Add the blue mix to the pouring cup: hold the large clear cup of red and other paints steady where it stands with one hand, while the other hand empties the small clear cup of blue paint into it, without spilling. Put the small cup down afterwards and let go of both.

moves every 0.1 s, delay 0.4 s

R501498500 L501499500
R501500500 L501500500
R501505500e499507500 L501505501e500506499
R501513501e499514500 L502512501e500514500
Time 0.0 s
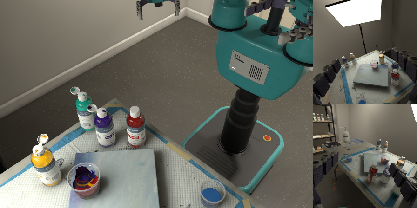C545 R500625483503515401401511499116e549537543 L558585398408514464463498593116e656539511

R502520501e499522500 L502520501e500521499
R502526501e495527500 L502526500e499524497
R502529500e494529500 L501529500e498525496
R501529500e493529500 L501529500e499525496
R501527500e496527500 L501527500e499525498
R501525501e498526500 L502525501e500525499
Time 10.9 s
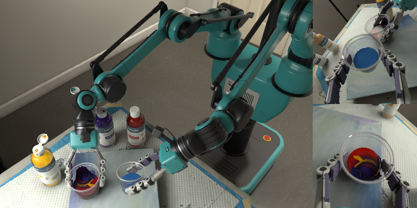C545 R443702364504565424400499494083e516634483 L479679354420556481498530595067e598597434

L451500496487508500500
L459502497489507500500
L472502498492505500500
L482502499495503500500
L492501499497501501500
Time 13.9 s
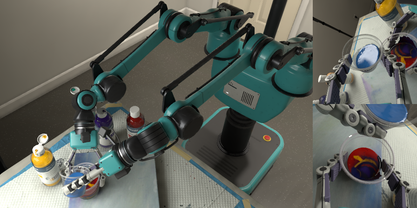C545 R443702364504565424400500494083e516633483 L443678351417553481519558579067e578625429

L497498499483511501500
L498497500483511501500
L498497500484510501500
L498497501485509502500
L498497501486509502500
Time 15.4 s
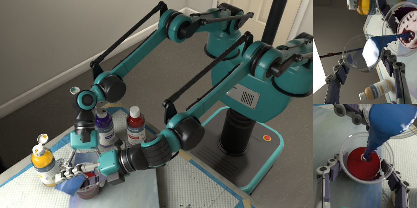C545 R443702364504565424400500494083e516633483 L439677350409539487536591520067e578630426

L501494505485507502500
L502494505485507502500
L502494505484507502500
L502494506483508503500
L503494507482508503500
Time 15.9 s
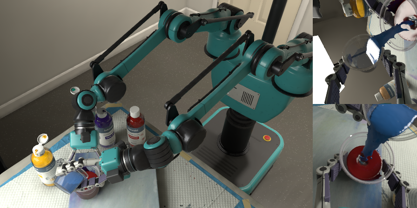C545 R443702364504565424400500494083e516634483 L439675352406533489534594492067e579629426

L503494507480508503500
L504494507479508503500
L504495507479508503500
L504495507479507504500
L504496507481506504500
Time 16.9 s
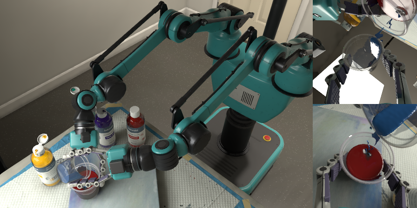C545 R443702364504565424400500494083e516634483 L441672357402521495519577439067e580626426

hold
hold
hold
hold
hold
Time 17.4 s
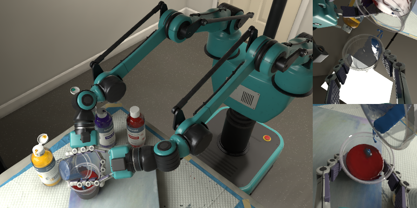C545 R443702364504565424400500494083e516634483 L442672358402518497515569429067e580625426

hold
hold
hold
hold
hold
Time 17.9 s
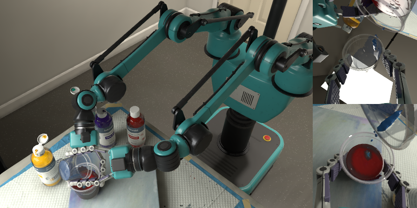C545 R443702364504565424400500494083e516634483 L442672358402518497515569429067e580626426

hold
hold
hold
hold
hold
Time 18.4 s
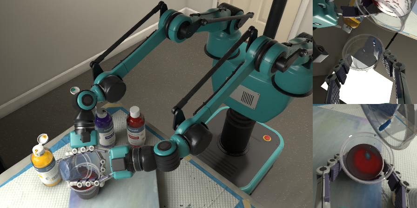C545 R443702364504565424400499494083e516634483 L442672358402518497515569429067e580626426

hold
hold
hold
hold
hold
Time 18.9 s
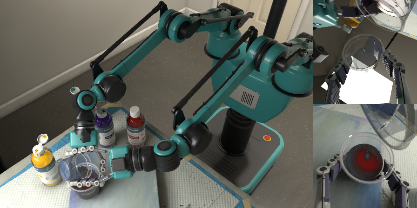C545 R443702364504565424400499494083e516634483 L442672358402518497515569429067e580626426

hold
hold
hold
hold
hold
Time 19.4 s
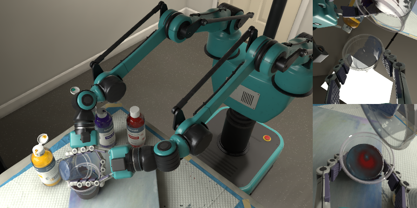C545 R443702364504565424400499494083e516634483 L442672358402518497515569429067e580626426

hold
hold
hold
hold
hold
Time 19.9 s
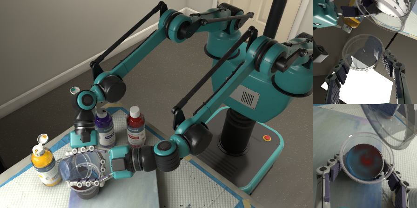C545 R443702364504565424400499494083e516634483 L442672358402518497515569429067e580626426

hold
hold
hold
hold
hold
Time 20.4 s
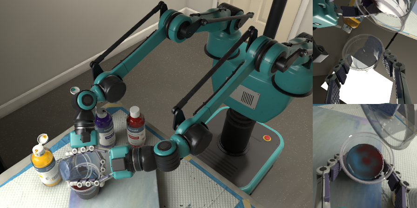C545 R443702364504565424400499494083e516634483 L442672358402518497515569429067e580626426

hold
hold
hold
hold
hold
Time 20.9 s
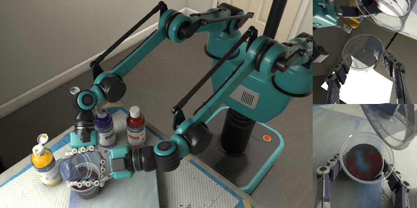C545 R443702364504565424400499494083e516634483 L442672358402518497515569429067e580626426

hold
hold
hold
hold
hold
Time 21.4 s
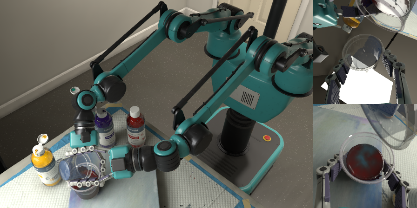C545 R443702364504565424400499494083e516634483 L442672358402518497515569429067e580626426

hold
hold
hold
hold
hold
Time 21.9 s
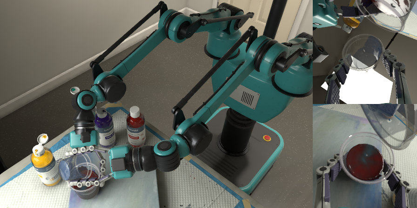C545 R443702364504565424400499494083e516634483 L442672358402518497515569429067e580626426

hold
hold
hold
hold
hold
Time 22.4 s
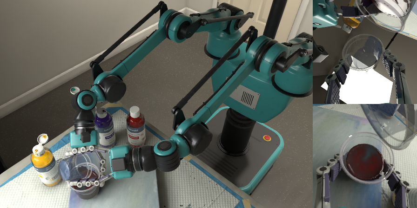C545 R443702364504565424400499494083e516634483 L442672358402518497515569429067e580626426

hold
hold
hold
hold
hold
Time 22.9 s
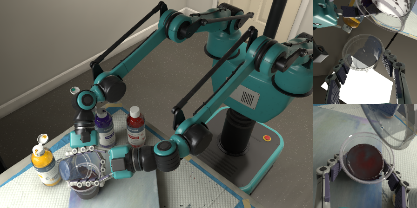C545 R443702364504565424400499494083e516634483 L442672358402518497515569429067e580626426

L500498500502499500500
L500499499504499499500
L499499498509497498500
L498500497513496498500
L497500495517494497500
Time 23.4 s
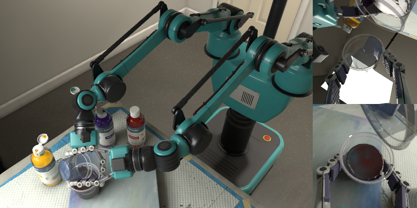C545 R443702364504565424400499494083e516634483 L442672358402518497515569429067e580626426

L497500495520494497500
L498501494521493497500
L498502494522492497500
L498502493521491497500
L499503493521491497500
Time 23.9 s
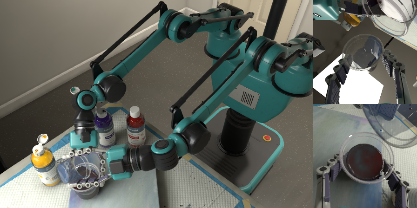C545 R443702364504565424400499494083e516634483 L441672357403522495521579443067e580626426

L499503493521491497500
L500503494521491497500
L500503494521491497500
L501504495521490497500
L501503495521490497500
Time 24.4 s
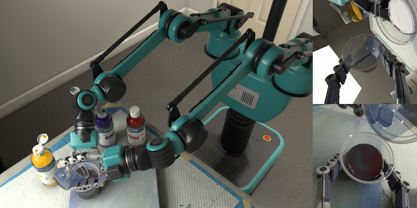C545 R443702364504565424400499494083e516634483 L439674354405529491530592474067e579628426

L503503496520489498500
L510500497520489498500
L520498499520489499500
L532497501521489499500
L541497503521489500500
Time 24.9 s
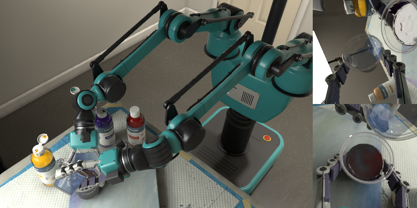C545 R443702364504565424400499494083e516634483 L439676351407536489535593505067e578630426

L546498504521489500500
L547499504521490500500
L546501504520490499500
L546503504520489499500
L546505505520489499500
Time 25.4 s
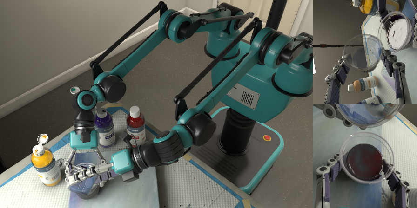C545 R443702364504565424400500494083e516634483 L450676351410542485532585542067e583619428

L547506504520489500500
L548507504520488500500
L547508505520488500500
L548510505520488500500
L548512505520488500500
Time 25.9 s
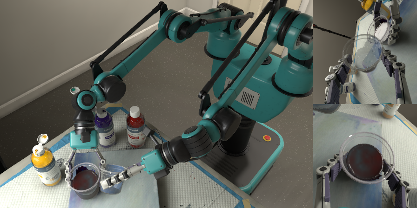C545 R443702364504565424400500494083e516634483 L470678352413547484523567570067e592605430

L550513504520488500500
L550514505520487500500
L552516505519487500500
L553519506519487500500
L555521506518487500500
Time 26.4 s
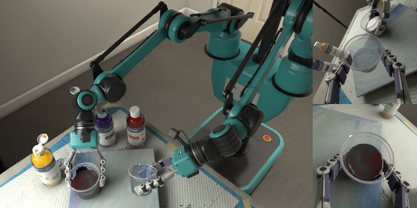C545 R443702364504565424400500494083e516634483 L489682354415550483509546588067e601596432

L557524506518487500500
L557526506516488500500
L557529506513489500500
L554533506509492500500
L550535505505494500500
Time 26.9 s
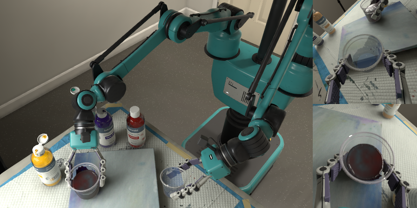C545 R443702364504565424400500494083e516634483 L511690356419555482490519598067e609592432

L539534504
L527529503501498499500
L514521502
L507512501
L502505501
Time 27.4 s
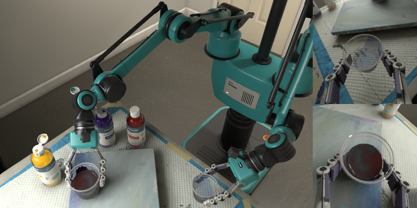C545 R443702364504565424400500494083e516634483 L537705358421557479474500597067e615593427

hold
hold
hold
hold
hold
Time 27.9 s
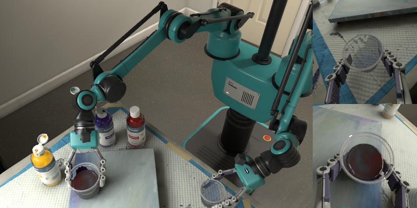C545 R443702364504565424400500494083e516634483 L542712359421558478473500596067e615598421

R500499500500500500533 L500499500500500500538
hold
hold
hold
hold
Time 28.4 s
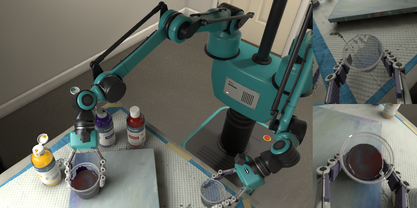C545 R443702364504565424400500494083e516634483 L542712359422558478473500596067e615598421

hold
R501498501
R501496504 L503496502
R501492508 L507493503
R499484515 L515486505
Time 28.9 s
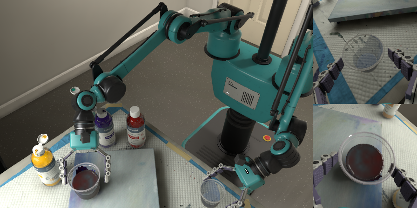C545 R443702364504565424400500494116e516634483 L542713359422558478473500596105e615598421

R499474523 L524478507
R498464530 L531468509
R499456535 L535459511
R498452534 L534455511
R499453529 L530456510
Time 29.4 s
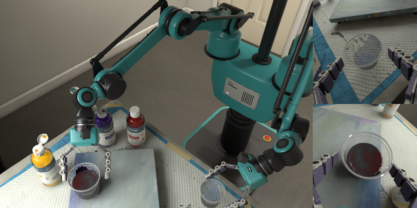C545 R443700367504565424400500494116e516631484 L545710360422558478473500596105e617596422

R499461522 L522464507
R499472515 L515473504
R500483508 L508484502
L504492501
L501496501
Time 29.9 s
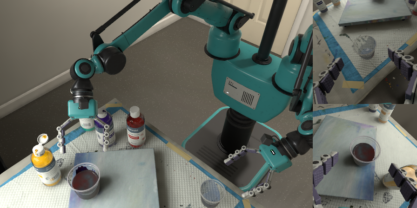C545 R443681380504565424400499494116e519613493 L559693364422558478473500596105e627583435

R500498501
hold
hold
hold
hold
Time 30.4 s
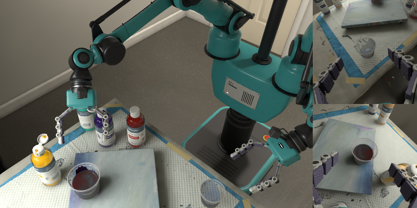C545 R442676383504565424400500494116e521609496 L562688364422558478473500596105e631579441

hold
hold
hold
hold
L500498502
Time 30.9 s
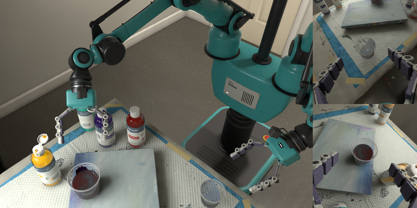C545 R442676383504565424400500494116e521609496 L562688364422558478473500596105e631579441

hold
hold
hold
hold
hold
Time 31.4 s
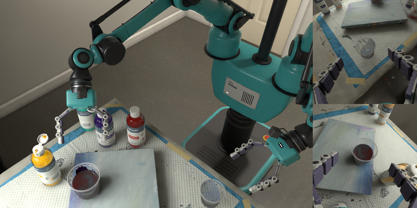C545 R442676383504565424400500494116e521609496 L562688364422558478473500596105e631579441

hold
hold
hold
hold
hold
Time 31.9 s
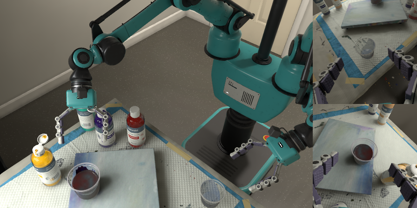C545 R442676383504565424400500494116e521609496 L562688365422558478473500596105e631579442

hold
hold
hold
hold
hold
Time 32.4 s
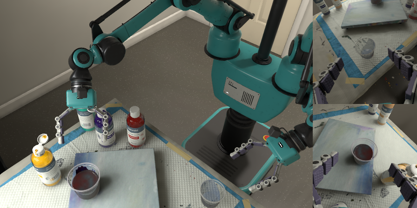C545 R442676383504565424400500494116e521609496 L562688365422558478473500596105e631579442

hold
hold
hold
hold
hold
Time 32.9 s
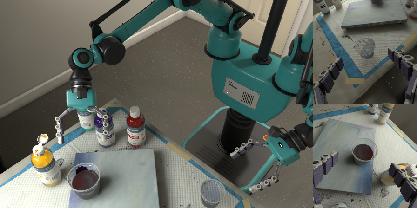C545 R442676383504565424400500494116e521609496 L562688365422558478473500596105e631579441

done
